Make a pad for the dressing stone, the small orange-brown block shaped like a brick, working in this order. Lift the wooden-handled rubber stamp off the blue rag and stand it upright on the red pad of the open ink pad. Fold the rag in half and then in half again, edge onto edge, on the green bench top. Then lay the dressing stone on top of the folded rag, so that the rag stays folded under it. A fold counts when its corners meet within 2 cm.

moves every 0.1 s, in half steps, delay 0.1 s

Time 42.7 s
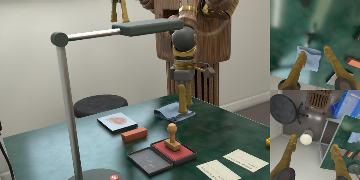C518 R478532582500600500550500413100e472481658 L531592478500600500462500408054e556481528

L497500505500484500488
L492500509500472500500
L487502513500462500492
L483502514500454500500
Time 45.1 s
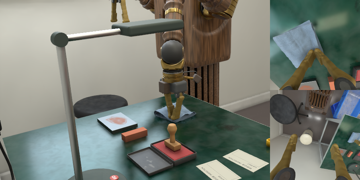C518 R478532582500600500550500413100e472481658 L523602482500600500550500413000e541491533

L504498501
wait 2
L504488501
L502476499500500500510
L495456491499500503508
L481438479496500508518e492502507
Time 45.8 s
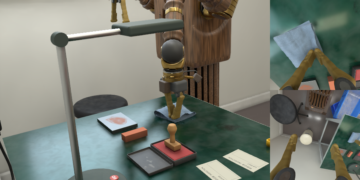C518 R478532582500600500550500413100e472481658 L523601482500600500550500413000e541490534

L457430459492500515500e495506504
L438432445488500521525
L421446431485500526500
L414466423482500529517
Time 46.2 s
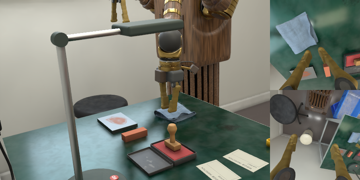C518 R478532582500600500550500413100e472481658 L515590475492600495550500413033e543486534

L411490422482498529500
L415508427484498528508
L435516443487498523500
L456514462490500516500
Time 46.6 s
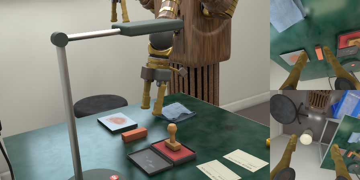C518 R478532582500600500550500413100e472481658 L500588462477596487550500413051e544495529

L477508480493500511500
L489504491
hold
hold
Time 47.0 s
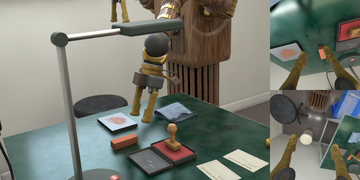C518 R478532582500600500550500413100e472481658 L495590457471594483550500413051e544499527

hold
hold
L503498497497500505500
L499498490493498511500
L493500477488500521500
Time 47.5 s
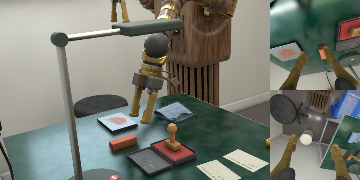C518 R478532582500600500550500413100e472481658 L494590457471594483550500413051e544500527

L486502469483500531500
L483504461478500537500
L484504459478498537500
L491502467483498531500
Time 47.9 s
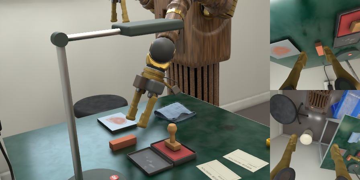C518 R478532582500600500550500413100e472481658 L491592451455585474550500413051e552501521

L497498478488498521500
L501496489492498513500
L503496497
L506498500
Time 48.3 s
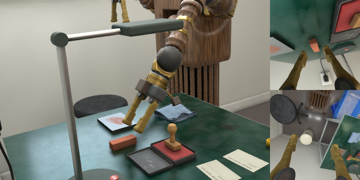C518 R479532582500600500550500413100e472481658 L489592447446578469550500414051e557504518

L507498502499500503500
hold
hold
hold
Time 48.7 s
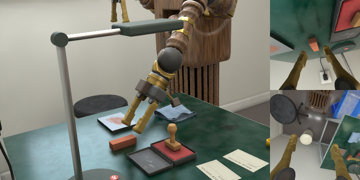C518 R478532582500600500550500413100e472481658 L488592447444577468550500414051e558504517

L502508499500500500494
L494520496
L486532490
L482538489
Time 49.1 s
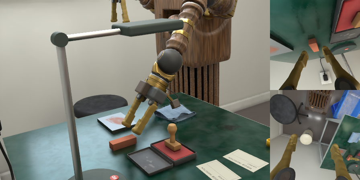C518 R479532582500600500550500413100e472481658 L487594446444577468550500413045e556509517

L483534493
L489524499
L499510503
L506502506
